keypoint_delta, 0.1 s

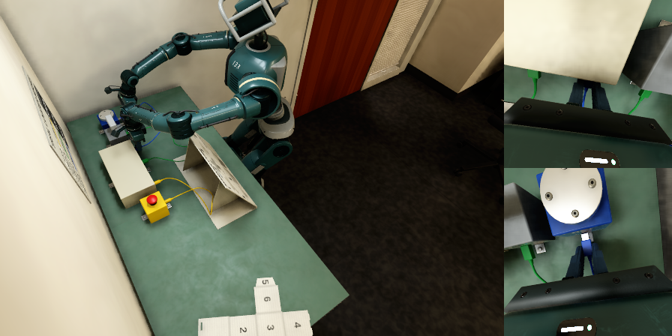R -572 1040 1117, -31 93 -20, -55 0 83, 16. L -459 1042 920, -7 100 -3, -55 -1 84, 16. Base. Camera 1089, 5 79 62, 100 -6 0

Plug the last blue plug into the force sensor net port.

R496501497492499513509499488 L501500500509499487492499513
